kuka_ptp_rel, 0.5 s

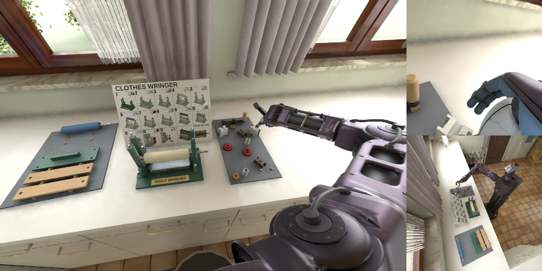R joints 47 86 -65 95 39 -55 118, 466 -538 87, 42 8 -91, 20 -98 0, 35, tips 13 16 104, 20 64 105, 5 64 105, -8 34 56, -18 33 51. Torso joints 776. Base. Head -28 46. Camera 121 -42 564, 61 -32 -72, -47 -88 0

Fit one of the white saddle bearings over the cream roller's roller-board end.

PTP_REL {A1 -1.74, A2 -4.58, A3 -0.58, A4 -2.16, A5 -3.97, A6 -5.67, A7 8.94}
